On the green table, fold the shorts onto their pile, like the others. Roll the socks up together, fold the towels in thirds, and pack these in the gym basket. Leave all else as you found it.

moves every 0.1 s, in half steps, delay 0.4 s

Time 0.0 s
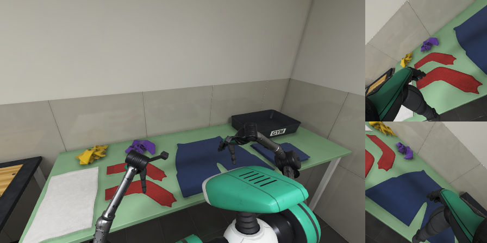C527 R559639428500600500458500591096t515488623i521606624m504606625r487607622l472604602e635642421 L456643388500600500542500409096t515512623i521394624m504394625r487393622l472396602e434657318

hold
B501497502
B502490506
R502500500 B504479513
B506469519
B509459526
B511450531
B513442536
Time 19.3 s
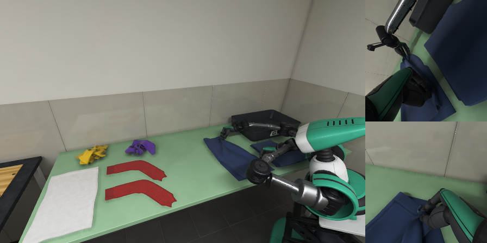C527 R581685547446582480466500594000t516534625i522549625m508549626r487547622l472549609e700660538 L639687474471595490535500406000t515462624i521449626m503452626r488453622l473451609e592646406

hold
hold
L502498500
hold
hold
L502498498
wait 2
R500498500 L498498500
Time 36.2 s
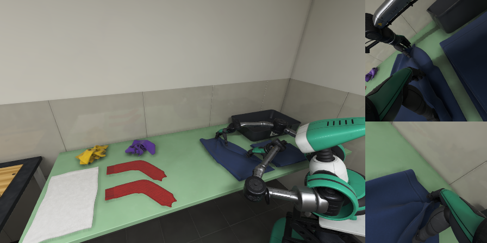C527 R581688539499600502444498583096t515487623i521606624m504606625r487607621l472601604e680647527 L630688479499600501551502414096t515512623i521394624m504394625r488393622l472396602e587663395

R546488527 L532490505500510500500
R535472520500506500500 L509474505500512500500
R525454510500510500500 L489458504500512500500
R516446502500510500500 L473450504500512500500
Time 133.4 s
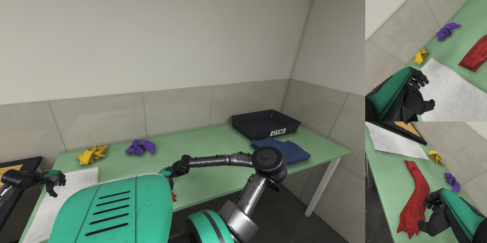C527 R480673406499600501419498559040t515519624i521574625m504574625r487575622l473577609e572594358 L362658387499600509509509401044t515483624i521424625m504424625r487424622l472421609e349640281

R541490521502512500500
R555488525504516501500
R566488528504518501500e547542469
R569490525502518500500e556560468
R568496521500516500500e553576472
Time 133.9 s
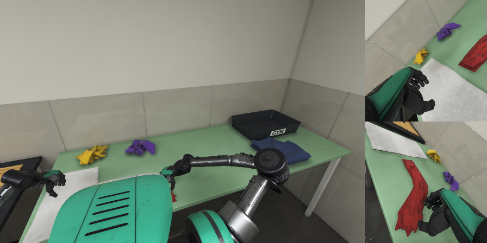C527 R483672408499600502421498561040t515519624i521574625m504574625r487575622l473577609e574595357 L362658387499600509509509401044t515483624i521424625m504424625r487424622l472421609e349640281

R559504513500514502500e546586475
R542512506497512504500e537598483
R518518499495506503500e525604496
R497522491493500503500e508608513
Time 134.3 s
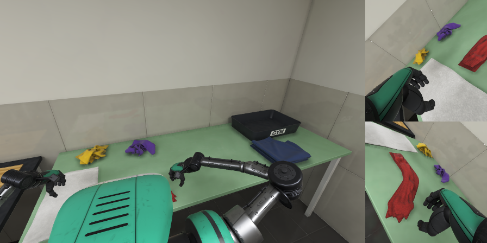C527 R496669413498600504429496570040t515519624i521574625m504574625r487575622l473577609e583603350 L362657387499600509509509401044t515483624i521424625m504424625r487424622l472421609e349640281

R474520488493494503500e494610523 Le500496500
R456516483496490501500e478604535
R440510481498484500500e467590545
R434504480500482498500e458572548
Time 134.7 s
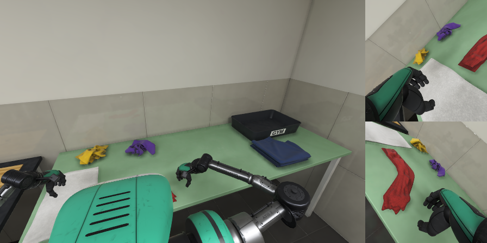C527 R503672415495600502434496575040t515519624i521574625m504574625r487575622l473577609e591622347 L362658387499600509509509401044t515483624i521424625m504424625r487424622l472421609e349640281

R432498479503482496500e454558550
R437494478503482494500e452544547
R448492480505484495500e457530540
R460492484505488497500e467518529
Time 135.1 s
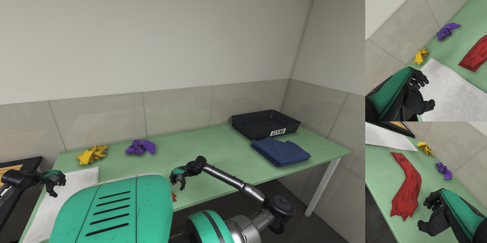C527 R494675411494600498428497569040t515519624i521574625m504574625r487575622l473577609e588643353 L362658387499600509509509401044t515483624i521424625m504424625r487424622l472421609e349640281

R474494488502492498500
hold
hold
R500500500500500500500
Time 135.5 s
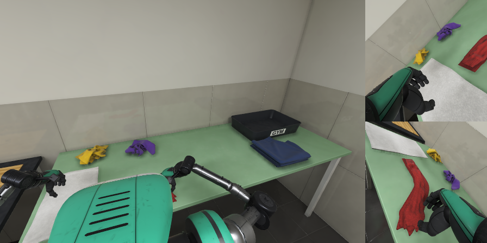C527 R483674407498600500420498561040t515519624i521574625m504574625r487575622l473577609e579652363 L362658387499600509509509401044t515483624i521424625m504424625r487424622l472421609e349639280

hold
hold
R500520498
R501542496502500500500
R499554494
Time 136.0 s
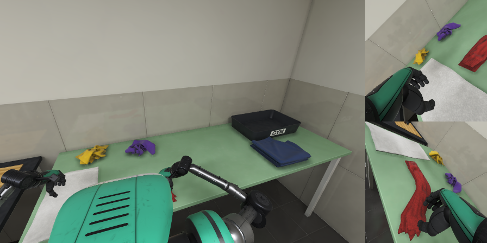C527 R480674406499600501419498559040t515519624i521574625m504574625r487575622l473577609e576654365 L362657387499600509509509401044t515483624i521424625m504424625r487424622l472421609e349640281

R499550494502500502500
R499532496
hold
R500500500
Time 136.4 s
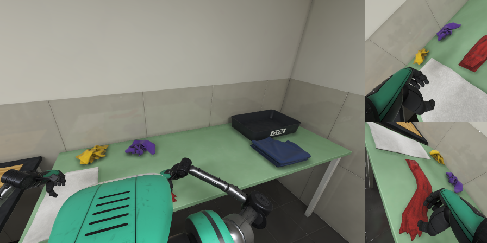C527 R480678406499600501419498559040t515519624i521574625m504574625r487575622l473577609e577655364 L362658387499600509509509401044t515483624i521424625m504424625r487424622l472421609e349640281

hold
hold
R500504500
R500514500
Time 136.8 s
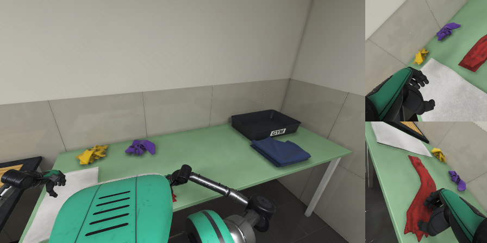C527 R480685405498600502419497558040t515519624i521574625m504574625r487575622l473577609e578656362 L362657387499600509509509401044t515483624i521424625m504424625r487424622l472421609e349640281

R500518500
R500514500
R500510500
R500508500
R500508500
R500508500
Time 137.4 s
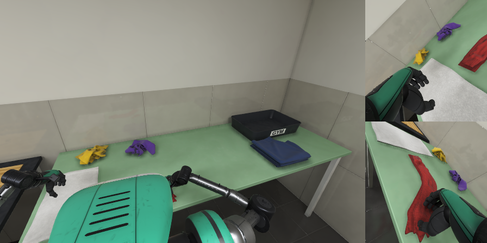C527 R480687406498600502419497558040t515519624i521574625m504574625r487575622l473577609e578656361 L362658387499600509509509401044t515483624i521424625m504424625r487424622l472421609e349640281

R500508500
R500506498
R500508498
R500508500
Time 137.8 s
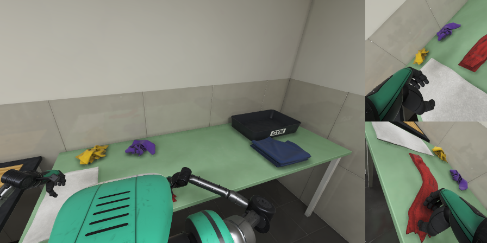C527 R480689406498600502419497558040t515519624i521574625m504574625r487575622l473577609e578657361 L362657387499600509509509401044t515483624i521424625m504424625r487424622l472421609e349640281

hold
Rt500500501i500499501
hold
hold
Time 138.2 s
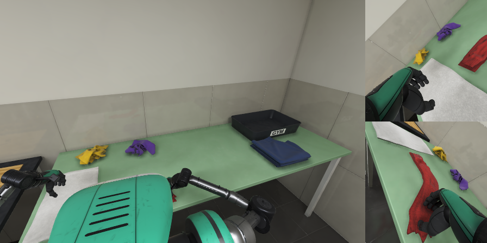C527 R480690406498600502419497558039t515520624i521574625m504574625r487575622l473577609e579657361 L362657387499600509509509401044t515483624i521424625m504424625r487424622l472421609e349640281

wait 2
Rt500506500i500493499m500495500r500495500l500495500
R498508502
R495506503i500493500m500495500r500495500l500495500
R495506505t500506500i500495500m500495500r500495500l500495500
R495506505t500506500i500495500m500495500r500495500l500495500
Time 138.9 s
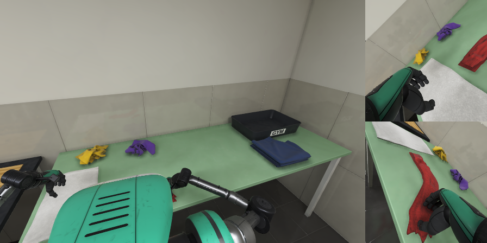C527 R480690406498600502419497558039t515520625i521573626m504574625r487575622l473576609e578657361 L362657387499600509509509401044t515483624i521424625m504424625r487424622l472421609e349640281

R495506503t500506500i500494500m500495501r500495500l500495500
R495506503t500506500i500494500m500495500r500495500l500495500
R495506503t501506500i500494500m500495500r500495500l500495500
R495506505t501506500i500493500m500495500r500495500l500495500
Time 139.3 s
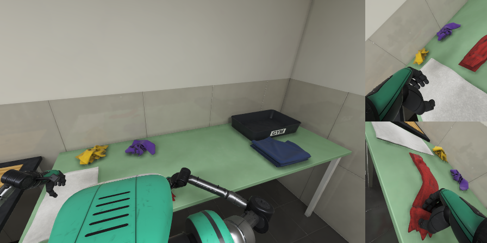C527 R479690406498600502419497558025t515525625i521565626m504566625r487567622l473569609e577658362 L362657387499600509509509401044t515483624i521424625m504424625r487424622l472421609e349640281

R495508503t500506499i500493499m500495500r500495500l500495500
R495508503t500507499i500493499m500495500r500495500l500495500
R495508503i500493499m500495500r500495500l500495500
R495506503t500501500m500495500r500495500l500495500
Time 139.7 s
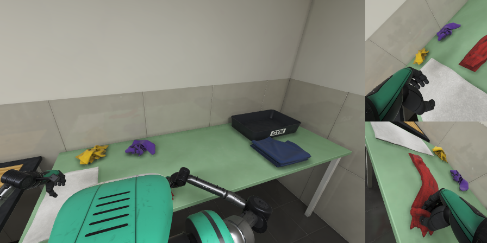C527 R478690407498600502419497558013t515531625i521558626m504560625r487561622l472563609e576659362 L362657387499600509509509401044t515483624i521424625m504424625r487424622l472421609e349640281

R495508503i500494498m500494499r500495500l500495500
R497508504m500494499r500495500l500495500
Rm500494500r500495500l500495500
Rt502519495i499494498m501497498
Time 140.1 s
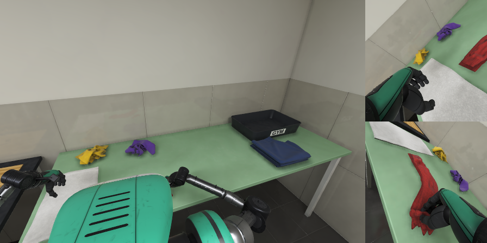C527 R477690408498600502419497558005t515534625i521552626m504555626r487555622l472556609e575660363 L362657387499600509509509401044t515483624i521424625m504424625r487424622l472421609e349640281

Rt503532487i498487494m501494495
R502506500t505542480i497480491m501491494
hold
R500506502i499479490
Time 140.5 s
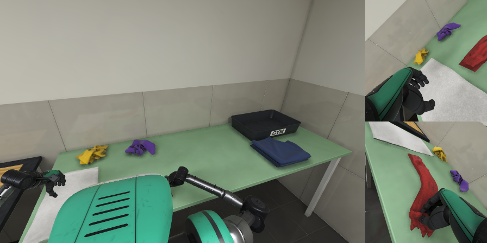C527 R476690408498600502419497558004t515531626i521549625m504550626r487549622l472550609e574660364 L362657387499600509509509401044t515483624i521424625m504424625r487424622l472421609e349640281

Rt505539480i497479490m501488494
hold
hold
hold
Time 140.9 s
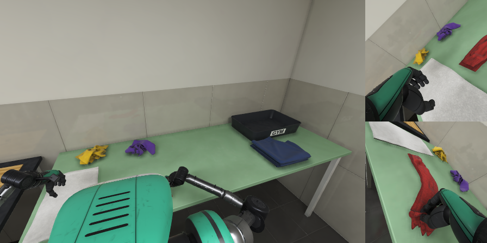C527 R476690408498600502419497558000t515535625i522549625m504551625r487548622l472549609e574660364 L362657387499600509509509401044t515483624i521424625m504424625r487424622l472421609e349640281

R500500502497500495500
R495494503493500493500
R491482505492500489500
R491472507490500484500
R486468510489500482500
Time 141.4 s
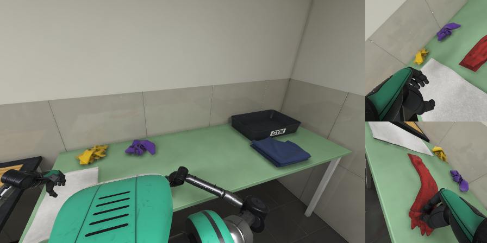C527 R476690408498600502419497558000t515535625i522549625m508551625r487548622l472549609e574660364 L362657387499600509509509401044t515483624i521424625m504424625r487424622l472421609e349640281

R482472513487500482500
R477476517487500480500
R475482518487500480500
R473488520487500482500
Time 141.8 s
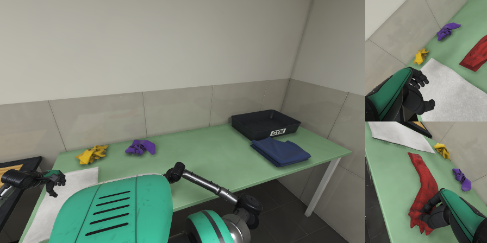C527 R475687409505600497419506559000t515535625i522549625m508551626r487548622l472549609e568661369 L362657387499600509509509401044t515483624i521424625m504424625r487424622l472421609e349640281

R473492520487500482500
R473500518490498484500
R473506518492498487500
R475514518494500489500
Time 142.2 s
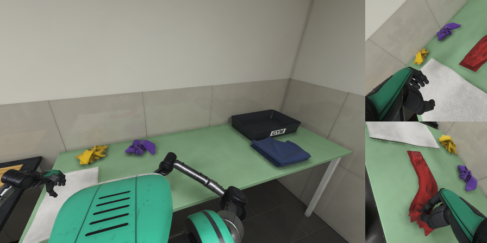C527 R471682412518597487421522557000t515535625i522549625m508551625r487548622l472549609e555660377 L362657387499600509509509401044t515483624i521424625m504424625r487424622l472421609e349640281

R477518519494500489500
R479522515495500493500
R484526512497500495500
R489520508
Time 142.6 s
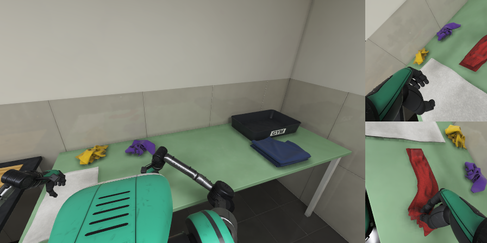C527 R466682416529593479424536554000t515535625i522549625m508551625r487548622l472549609e543658383 L362657387499600509509509401044t515483624i521424625m504424625r487424622l472421609e349640281

R493512505
R498506502500500500500
hold
hold
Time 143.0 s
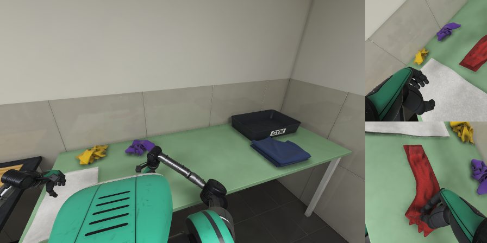C527 R462686419534591475426542553000t515535625i522549625m508550625r487548622l472549609e536658384 L362658387499600509509509401044t515483624i521424625m504424625r487424622l472421609e349640281

hold
R500498498502500500500t504535484i497484493m497491496r500502500l500503501
R500498498504500503500t501514494i499502499m497505499r499511501l498514502
R505496495t500488500i500521502m498523501r498527501l499526501
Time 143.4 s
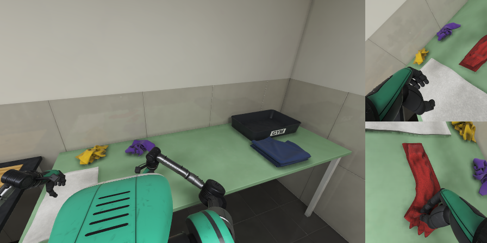C527 R461688419534590475427543553000t515535625i522549625m508550625r487548622l472549609e535658384 L362657387499600509509509401044t515483624i521424625m504424625r487424622l472421609e349640281

R509494493501500504500t499476500i499528501m499527501r499529500l500526499
R509494493t500473500i498524499m499521499r501519499l501515499
R507496495502500502500t500486499i499514498m499511499r502509499l502510498
R505496497502500502500t500497499i500508498m500506499
R507496497502500502500t500501500i500506499
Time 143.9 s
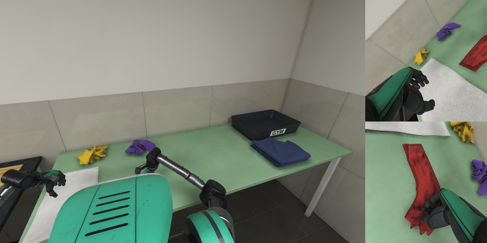C527 R462687419533591476426541554006t515536624i522556626m505559626r486560623l470563611e536659384 L362658387499600509509509401044t515483624i521424625m504424625r487424622l472421609e349640281

R507498497501500504500i500504500m500501500
R507498495i500501500m500499500
R505498495504500503500i500498500
R507496495504500503500i500497500
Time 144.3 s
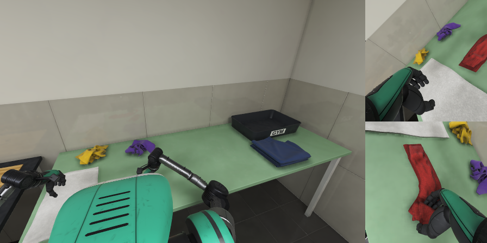C527 R463686418532592478425539554053t515512624i521580625m504581625r487581622l472582609e538659383 L362657387499600509509509401044t515483624i521424625m504424625r487424622l472421609e349640281

R507496495i500498501m500499500
R507498495501500504500
R507500495505500509500
R509500495508500513500
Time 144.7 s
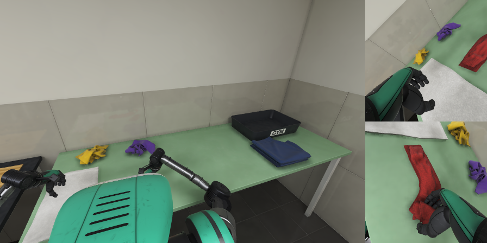C527 R464686417530593479424536554054t515513624i521583625m504581625r488581622l472583609e541660383 L362657387499600509509509401044t515483624i521424625m504424625r487424622l472421609e349640281

R509500493512500516500
R509500491512500516500
R509502491512500516500
R509502493511500518500
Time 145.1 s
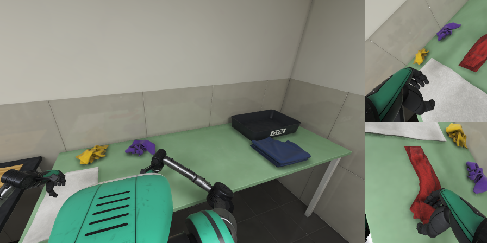C527 R465686416526595481423532555052t515513624i521581626m504581625r488581622l472583609e544660382 L362658387499600509509509401044t515483624i521424625m504424625r487424622l472421609e349640281

R509504495511502518500
R507506495511502518500
R505506497513500518500
R505506497513500518500
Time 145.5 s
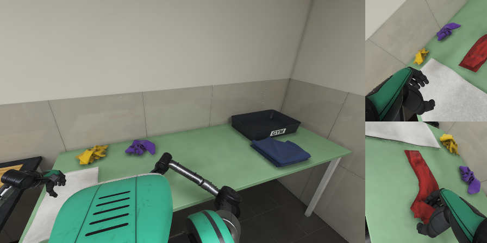C527 R467686415516598489420519557052t515513624i521581626m504581625r488581622l472583609e552663378 L362657387499600509509509401044t515483624i521424625m504424625r487424622l472421609e349640281

R505506497511500518500
R505506497511500518500
R502506498511500518500e537494473
R502506498512500516500
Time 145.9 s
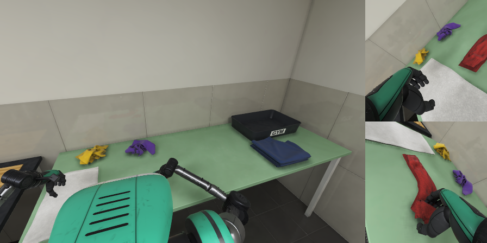C527 R467687415503600498419504559052t515513624i521581626m504581625r488581622l472583609e560664372 L362658387499600509509509401044t515483624i521424625m504424625r487424622l472421609e349640281

R502504498508500511500
hold
hold
hold
